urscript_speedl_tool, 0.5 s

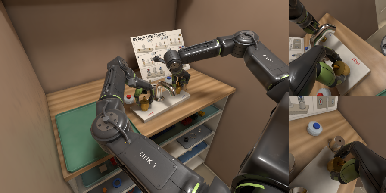R 175 444 722, 1 100 -1, 66 0 75, 36, tips 15 20 124, 24 71 125, 5 72 125, -10 43 56, -22 42 51. L -6 439 583, 1 100 -1, -91 0 -42, 36, tips 14 -20 124, 24 -72 126, 7 -71 126, -10 -42 56, -22 -42 51. Base. Camera 505, -1 57 82, 100 1 0

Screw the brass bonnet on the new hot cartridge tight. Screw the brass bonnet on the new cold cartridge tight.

speedl(in_tool([-0.001, -0.002, 0.001, -0.01, 0.01, -1.61]), a=5) # right
rq_move(105) # right
set_thumb([0.000, -0.028, 0.002]) # right
set_index([0.000, 0.028, 0.002]) # right
set_middle([0.002, 0.025, 0.003]) # right
set_ring([0.000, -0.005, 0.012]) # right
set_little([0.001, -0.004, 0.010]) # right
speedl(in_tool([0.003, 0.002, 0.002, -0.02, -0.01, -1.63]), a=5) # left
rq_move(100) # left
set_thumb([0.001, 0.028, 0.002]) # left
set_index([0.001, -0.030, 0.000]) # left
set_middle([0.000, -0.030, 0.002]) # left
set_ring([0.001, 0.003, 0.012]) # left
set_little([0.001, 0.004, 0.010]) # left
set_base([0.000, 0.000, 0.000])
